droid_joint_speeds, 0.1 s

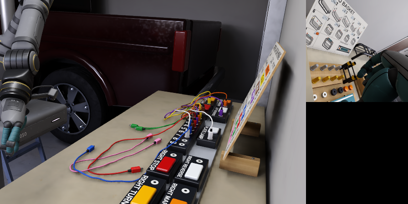R joints -39 27 -79 126 39 4 -16, 404 -289 150, 2 -24 -97, 61 -77 20, 29, tips 13 7 97, 14 60 91, 5 36 63. Torso joints 565. Base. Camera 835 -661 432, -32 90 -29, 93 35 6

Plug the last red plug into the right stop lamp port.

[2.80, -1.94, 3.38, 0.84, -4.13, -1.94, 0.48, 0.74, 0.001, 0.048, -0.006, -0.002, -0.015, -0.001, 0.000, 0.000, 0.000, 0.000, 0.000, 0.000, 0.00]
